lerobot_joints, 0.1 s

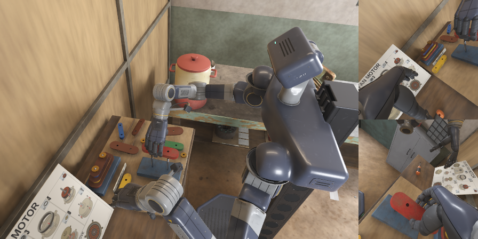R joints 17 70 -60 89 84 -84 -25, 438 48 158, 0 0 -100, 0 100 0, 38, tips 16 21 124, 21 74 125, 4 73 125, -12 73 122, -28 70 109. L joints 71 67 -45 108 74 -101 1, 438 328 215, 0 0 -100, -94 34 0, 96, tips 15 12 123, 21 -106 124, 4 -106 125, -13 -107 122, -28 -104 102. Torso joints 529. Base. Camera 269 640 912, 12 -72 -69, -98 -20 4
{"right_j1.pos": 16.7, "right_j2.pos": 70.4, "right_j3.pos": -60.0, "right_j4.pos": 89.3, "right_j5.pos": 83.9, "right_j6.pos": -84.4, "right_j7.pos": -24.7, "right_grip.pos": 40, "right_thumb_x.pos": 16.1, "right_thumb_y.pos": 20.7, "right_thumb_z.pos": 124.2, "right_index_x.pos": 21.1, "right_index_y.pos": 73.9, "right_index_z.pos": 125.5, "right_middle_x.pos": 4.3, "right_middle_y.pos": 73.4, "right_middle_z.pos": 125.3, "right_ring_x.pos": -12.2, "right_ring_y.pos": 72.5, "right_ring_z.pos": 122.0, "right_little_x.pos": -27.6, "right_little_y.pos": 70.1, "right_little_z.pos": 109.1, "left_j1.pos": 70.6, "left_j2.pos": 67.0, "left_j3.pos": -45.1, "left_j4.pos": 108.1, "left_j5.pos": 74.3, "left_j6.pos": -100.7, "left_j7.pos": 1.3, "left_grip.pos": 100, "left_thumb_x.pos": 15.1, "left_thumb_y.pos": 12.0, "left_thumb_z.pos": 123.1, "left_index_x.pos": 21.1, "left_index_y.pos": -105.7, "left_index_z.pos": 124.2, "left_middle_x.pos": 4.0, "left_middle_y.pos": -106.2, "left_middle_z.pos": 125.3, "left_ring_x.pos": -12.5, "left_ring_y.pos": -106.9, "left_ring_z.pos": 121.5, "left_little_x.pos": -28.1, "left_little_y.pos": -104.4, "left_little_z.pos": 102.2, "t1.pos": 528.9, "forward.pos": 0.0, "left.pos": 0.0, "turn_left.pos": 0.0}

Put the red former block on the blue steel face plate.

{"right_j1.pos": 15.6, "right_j2.pos": 69.9, "right_j3.pos": -60.6, "right_j4.pos": 89.0, "right_j5.pos": 83.1, "right_j6.pos": -83.2, "right_j7.pos": -24.4, "right_grip.pos": 24, "right_thumb_x.pos": 15.3, "right_thumb_y.pos": 52.7, "right_thumb_z.pos": 113.2, "right_index_x.pos": 20.2, "right_index_y.pos": 55.9, "right_index_z.pos": 120.5, "right_middle_x.pos": 4.7, "right_middle_y.pos": 63.3, "right_middle_z.pos": 122.2, "right_ring_x.pos": -12.6, "right_ring_y.pos": 67.6, "right_ring_z.pos": 121.1, "right_little_x.pos": -27.6, "right_little_y.pos": 70.0, "right_little_z.pos": 109.1, "left_j1.pos": 70.5, "left_j2.pos": 67.1, "left_j3.pos": -45.0, "left_j4.pos": 108.1, "left_j5.pos": 74.4, "left_j6.pos": -100.8, "left_j7.pos": 1.4, "left_grip.pos": 100, "left_thumb_x.pos": 15.1, "left_thumb_y.pos": 12.0, "left_thumb_z.pos": 123.1, "left_index_x.pos": 21.1, "left_index_y.pos": -105.7, "left_index_z.pos": 124.2, "left_middle_x.pos": 4.0, "left_middle_y.pos": -106.2, "left_middle_z.pos": 125.3, "left_ring_x.pos": -12.5, "left_ring_y.pos": -106.9, "left_ring_z.pos": 121.5, "left_little_x.pos": -28.1, "left_little_y.pos": -104.4, "left_little_z.pos": 102.2, "t1.pos": 528.6, "forward.pos": -0.2, "left.pos": 0.1, "turn_left.pos": 0.0}
